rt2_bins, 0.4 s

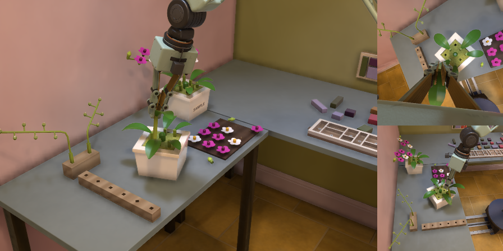R 908 97 261, 27 13 -95, -50 -83 -25, 9. Camera 65 1077 921, 51 -71 -49, -81 -59 1

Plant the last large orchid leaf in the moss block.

0 128 108 128 125 103 183 255
